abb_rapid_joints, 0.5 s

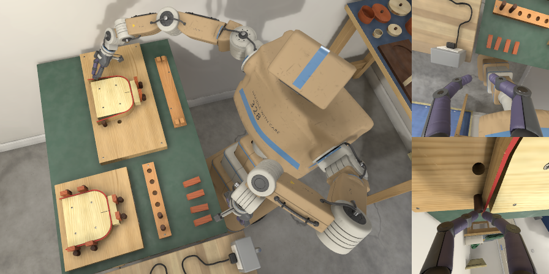R joints 80 61 -114 38 -24 25 16, 516 -678 81, 60 -5 -80, 25 96 12, 6, tips 0 -12 146, 0 11 146. L joints 135 22 -106 101 -84 40 -104, 360 190 333, 0 0 -100, 0 -100 0, 32, tips 0 24 146, 0 -24 147. Torso joints 564. Base. Camera 575 246 1327, -25 -30 -92, -85 53 6
T_ROB_R: MoveAbsJ [80.4,61.2,-114.3,37.9,-23.8,24.8,16.4], vmax, fine, tool0;
T_ROB_R: g_MoveTo 6.2;
T_ROB_R: Set_thumb [0.0,-12.0,145.7];
T_ROB_R: Set_index [0.0,10.8,146.1];
T_ROB_L: MoveAbsJ [134.6,21.7,-106.2,101.1,-84.0,39.9,-104.4], vmax, fine, tool0;
T_ROB_L: g_MoveTo 31.6;
T_ROB_L: Set_thumb [0.0,24.5,146.1];
T_ROB_L: Set_index [0.0,-23.7,146.5];
Set_torso [564.0];
Set_base [0.0,0.0,0.0];

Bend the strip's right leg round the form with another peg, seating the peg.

T_ROB_R: MoveAbsJ [78.0,59.6,-113.9,35.1,-22.2,26.2,17.0], vmax, fine, tool0;
T_ROB_R: g_MoveTo 7.4;
T_ROB_R: Set_thumb [0.0,-12.5,145.9];
T_ROB_R: Set_index [0.0,11.3,146.2];
T_ROB_L: MoveAbsJ [134.5,21.3,-106.4,100.6,-84.0,40.0,-104.6], vmax, fine, tool0;
T_ROB_L: g_MoveTo 32.3;
T_ROB_L: Set_thumb [0.0,25.2,146.6];
T_ROB_L: Set_index [0.0,-24.1,147.0];
